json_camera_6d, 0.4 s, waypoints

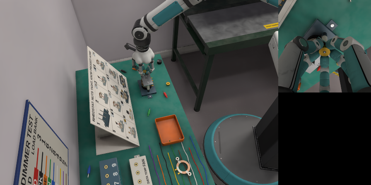R 28 -112 1097, 7 62 78, 100 -4 -6, 19, tips 0 -17 147, 17 -6 147, 10 14 147, -10 14 147, -17 -5 147. Camera 884, -7 -62 -78
{"arm": {"position": [0.028, -0.112, 1.097], "rotation": [0.007, -0.786, 0.618, 0.997, -0.040, -0.063], "gripper": 0.019, "thumb": [0.000, -0.017, 0.147], "index": [0.017, -0.006, 0.147], "middle": [0.010, 0.014, 0.147], "ring": [-0.010, 0.014, 0.147], "little": [-0.017, -0.005, 0.147]}}

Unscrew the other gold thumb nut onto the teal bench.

{"arm": {"position": [0.028, -0.112, 1.097], "rotation": [-0.457, -0.678, 0.576, 0.886, -0.402, 0.231], "gripper": 0.001, "thumb": [0.000, -0.009, 0.143], "index": [0.006, -0.002, 0.141], "middle": [0.004, 0.005, 0.141], "ring": [-0.004, 0.005, 0.141], "little": [-0.006, -0.002, 0.142]}}
